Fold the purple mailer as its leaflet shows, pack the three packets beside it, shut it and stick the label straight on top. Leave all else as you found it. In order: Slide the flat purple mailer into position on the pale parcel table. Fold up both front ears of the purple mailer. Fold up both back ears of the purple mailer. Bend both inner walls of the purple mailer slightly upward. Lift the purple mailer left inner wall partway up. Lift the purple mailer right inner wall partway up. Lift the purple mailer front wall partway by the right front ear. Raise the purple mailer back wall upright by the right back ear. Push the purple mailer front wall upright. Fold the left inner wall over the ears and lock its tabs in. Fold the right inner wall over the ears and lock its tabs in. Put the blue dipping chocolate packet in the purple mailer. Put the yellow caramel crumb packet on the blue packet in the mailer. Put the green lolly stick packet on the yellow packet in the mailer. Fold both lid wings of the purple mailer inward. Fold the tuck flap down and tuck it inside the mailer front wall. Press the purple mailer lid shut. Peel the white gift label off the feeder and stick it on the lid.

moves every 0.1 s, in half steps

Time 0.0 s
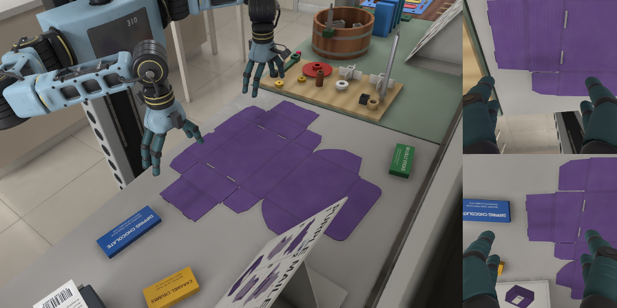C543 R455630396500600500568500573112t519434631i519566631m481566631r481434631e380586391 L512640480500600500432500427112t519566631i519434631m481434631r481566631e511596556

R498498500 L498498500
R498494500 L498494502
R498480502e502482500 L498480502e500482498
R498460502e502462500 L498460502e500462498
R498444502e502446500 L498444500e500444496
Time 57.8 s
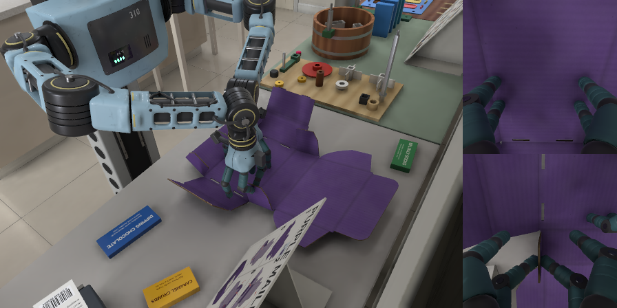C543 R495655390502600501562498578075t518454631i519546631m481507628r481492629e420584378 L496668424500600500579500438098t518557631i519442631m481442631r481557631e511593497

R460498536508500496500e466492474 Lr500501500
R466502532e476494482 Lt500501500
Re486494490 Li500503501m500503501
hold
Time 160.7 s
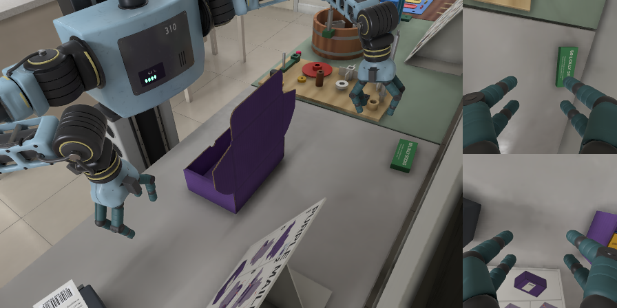C543 R441631353505599513539486591067t519458631i519542631m481542631r481458631e361584351 L583637434515598489585481450058t519537631i519463631m481463631r481537631e546578514

B513499495
hold
hold
hold
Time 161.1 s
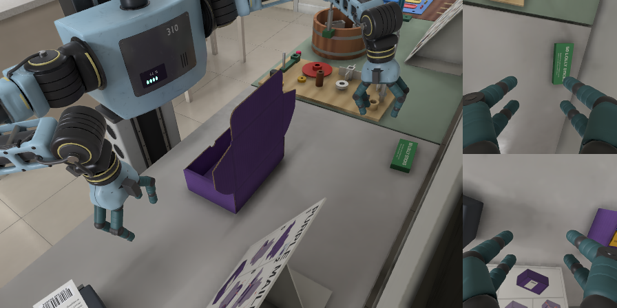C543 R441631352506599513540486591067t519458631i519542631m481542631r481458631e362584349 L583637433516598489584481450058t519537631i519463631m481463631r481537631e548578511

hold
hold
hold
hold
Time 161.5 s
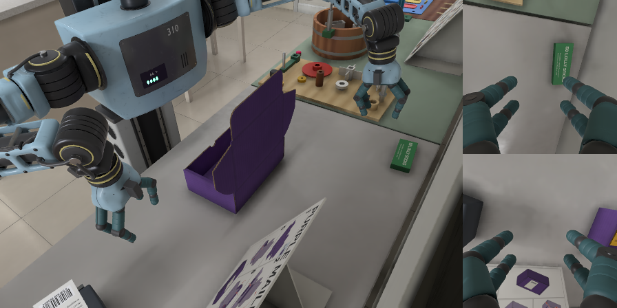C543 R442631352505599513540486591067t519458631i519542631m481542631r481458631e362584349 L584637432515598489585481450058t519537631i519463631m481463631r481537631e548578510

hold
hold
hold
L536516474502500504500
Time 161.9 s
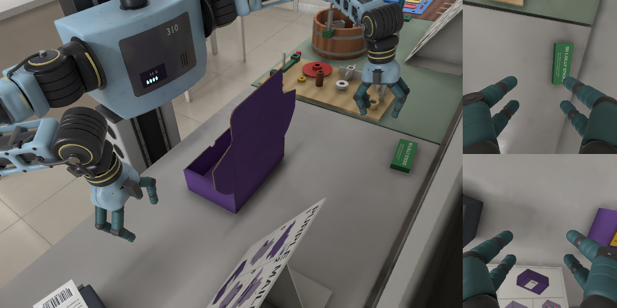C543 R441631352505599513540486591067t519458631i519542631m481542631r481458631e362584349 L584637432516598489584481450058t519537631i519463631m481463631r481537631e548578510

L570534449506500508500
L584566447508500512500
L572588461508500512500
L546574484
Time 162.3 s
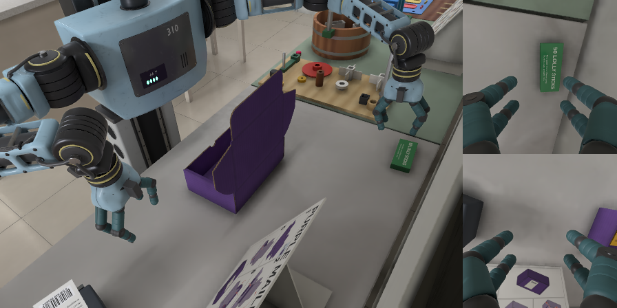C543 R442631352505599513540486591067t519458631i519542631m481542631r481458631e362584349 L596647425508599493585489449058t519537631i519463631m481463631r481537631e551580495

L522544496
hold
hold
hold
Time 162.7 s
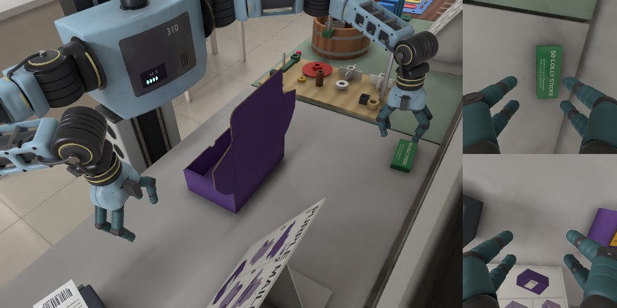C543 R441631352506599513540486591067t519458631i519542631m481542631r481458631e362584349 L597651425508599494585490449058t519537631i519463631m481463631r481537631e551583492

hold
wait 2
L500500502
L500500502
hold
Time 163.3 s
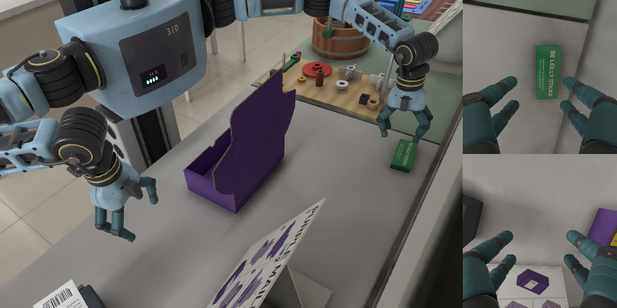C543 R441631352505599513540486591067t519458631i519542631m481542631r481458631e362584349 L598651425508599494586490449058t519537631i519463631m481463631r481537631e551583491

hold
L510522496502500502500
L522546492504500506500
L526562490506500508500
L522564490
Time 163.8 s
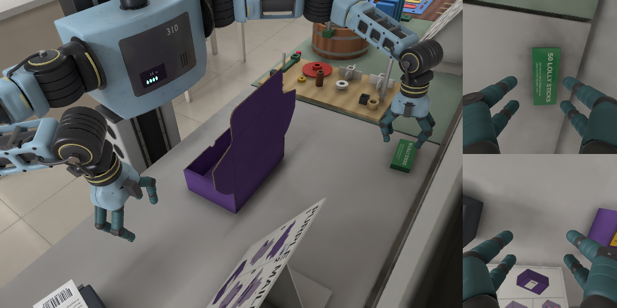C543 R441631352505599513540486591067t519458631i519542631m481542631r481458631e362584349 L600655424506600495586492449058t519537631i519463631m481463631r481537631e551586486

L514558494504500504500
L508552496
L504544498
L502536500
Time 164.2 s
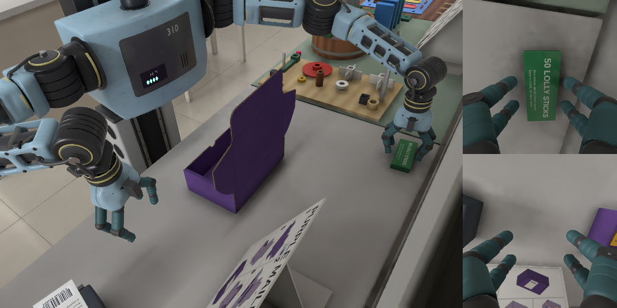C543 R441631352505599513540486591067t519458631i519542631m481542631r481458631e362584349 L602665423503600497586496449058t519537631i519463631m481463631r481537631e550591479

L500522500
L500512502
hold
hold
